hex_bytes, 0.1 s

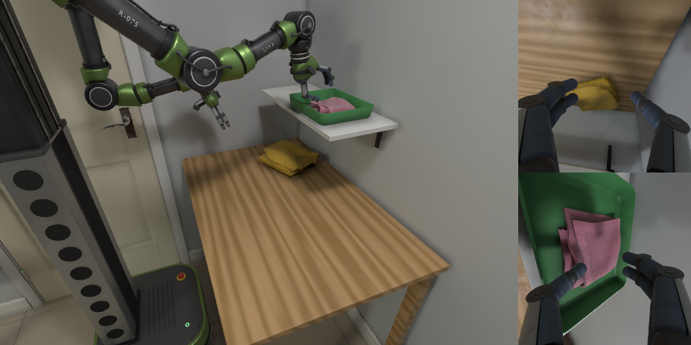R 212 261 964, 63 70 34, 61 -72 33, 51, tips 0 -35 145, 12 33 147, -12 33 146. L -173 441 1154, 38 92 2, -26 9 96, 76, tips 0 47 146, 12 -46 147, -12 -46 146. Base. Camera 1457, -2 52 85, 100 3 0

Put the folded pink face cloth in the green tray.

8007F27AC7C980C80C992800800800800800800800800800800800800800800800664800800800800800800800800800800800800
